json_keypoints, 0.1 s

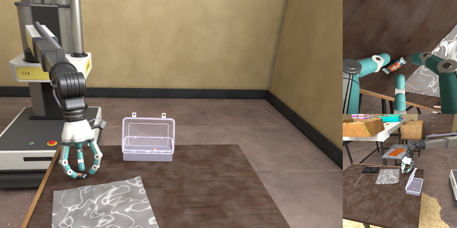R 826 318 22, 25 10 -96, 93 24 26, 38, tips 0 -26 147, 24 14 146, -24 14 147. Camera 1548 472 529, -90 12 -41, 11 99 5
{"arm": {"points": [796.0, 306.8, 137.3, 798.3, 311.1, 13.9, 852.8, 325.4, 29.2], "thumb": [0.0, -26.4, 146.5], "index": [23.9, 14.0, 146.4], "middle": [-23.7, 13.9, 146.7]}}

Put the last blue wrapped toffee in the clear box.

{"arm": {"points": [811.2, 312.7, 133.8, 798.0, 311.1, 10.9, 855.4, 326.3, 19.1], "thumb": [0.0, -27.8, 147.1], "index": [23.2, 13.7, 146.5], "middle": [-24.1, 14.0, 146.8]}}
